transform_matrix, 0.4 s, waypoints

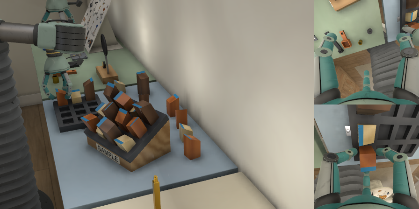R 353 -181 59, -4 -17 -98, -61 -77 16, 51, tips 0 -34 146, 29 17 147, -29 17 146. L 446 34 241, 0 0 -100, 0 -100 0, 142, tips 0 82 147, 71 -41 147, -71 -41 147. Base. Camera 5 -1627 681, 42 80 -43, 87 -48 -5
right matrix: 0.789 -0.614 -0.039 0.353 -0.610 -0.774 -0.170 -0.181 0.074 0.158 -0.985 0.059; gripper: 0.051; thumb: 0.000 -0.034 0.146; index: 0.029 0.017 0.147; middle: -0.029 0.017 0.146
left matrix: 1.000 0.000 -0.002 0.446 0.000 -1.000 0.002 0.034 -0.002 -0.002 -1.000 0.241; gripper: 0.142; thumb: 0.000 0.082 0.147; index: 0.071 -0.041 0.147; middle: -0.071 -0.041 0.147
base: 0.000 0.000 0.000

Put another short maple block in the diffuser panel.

right matrix: 0.807 -0.589 -0.027 0.361 -0.585 -0.794 -0.168 -0.185 0.078 0.151 -0.985 0.101; thumb: 0.000 -0.033 0.147; index: 0.029 0.018 0.147
left matrix: 1.000 0.000 0.000 0.446 0.000 -1.000 0.001 0.034 0.000 -0.001 -1.000 0.241
